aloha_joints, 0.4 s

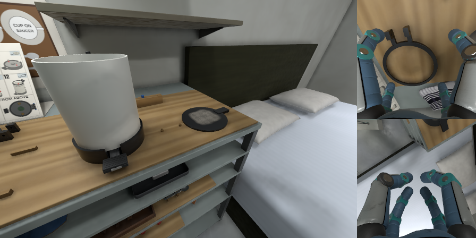R joints 95 74 -58 110 105 -101 106, 424 -268 386, 21 1 -98, 69 -71 14, 21, tips 0 -17 123, 17 0 123, 0 17 123, -17 0 123. L joints 63 91 -76 89 -81 71 -107, 437 549 135, 5 1 -100, -48 -88 -3, 116, tips 0 64 123, 65 0 123, 0 -65 123, -65 0 123. Torso joints 516. Base. Head 0 32. Camera 166 0 273, 85 0 -52, 0 -100 0
[1.097, 1.583, -1.324, 1.550, -1.421, 1.232, -1.876, 0.92, 0.000, 0.064, 0.123, 0.065, 0.000, 0.123, 0.000, -0.065, 0.123, -0.065, 0.000, 0.123, 1.665, 1.283, -1.014, 1.924, 1.837, -1.765, 1.851, 0.16, 0.000, -0.017, 0.123, 0.017, 0.000, 0.123, 0.000, 0.017, 0.123, -0.017, 0.000, 0.123, 0.516, 0.000, 0.000, 0.000, 0.000, 0.550]

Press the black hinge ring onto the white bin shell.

[0.977, 1.449, -1.351, 1.174, -1.347, 1.168, -2.007, 0.92, 0.000, 0.064, 0.123, 0.065, 0.000, 0.123, 0.000, -0.065, 0.123, -0.065, 0.000, 0.123, 1.664, 1.284, -1.014, 1.926, 1.837, -1.764, 1.851, 0.17, 0.000, -0.017, 0.124, 0.017, 0.000, 0.124, 0.000, 0.018, 0.123, -0.017, 0.000, 0.123, 0.517, 0.000, 0.000, 0.000, 0.000, 0.550]
